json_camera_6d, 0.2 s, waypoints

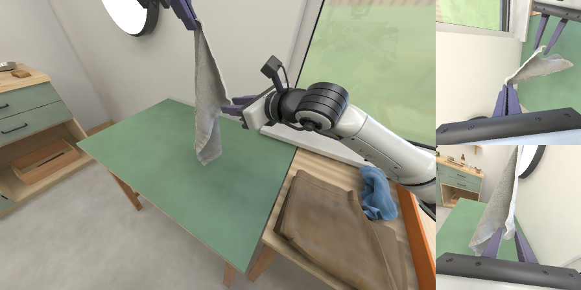R 38 -120 474, -50 -22 84, 76 -57 30, 36. L -61 -282 357, 21 -4 98, -16 98 7, 3. Base. Head 0 41. Camera 531, 0 -75 -66
{"right": {"position": [0.038, -0.120, 0.474], "rotation": [-0.414, -0.787, -0.457, 0.761, -0.575, 0.300], "gripper": 0.036}, "left": {"position": [-0.061, -0.282, 0.357], "rotation": [0.965, 0.170, -0.200, -0.159, 0.985, 0.072], "gripper": 0.003}, "base": [0.000, 0.000, 0.000], "head": [0.001, 0.720]}

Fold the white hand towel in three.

{"right": {"position": [0.041, -0.119, 0.467], "rotation": [-0.415, -0.787, -0.457, 0.760, -0.576, 0.301], "gripper": 0.040}, "left": {"position": [-0.061, -0.282, 0.357], "rotation": [0.965, 0.168, -0.200, -0.157, 0.985, 0.072], "gripper": 0.000}, "base": [0.000, 0.000, 0.000], "head": [0.001, 0.720]}
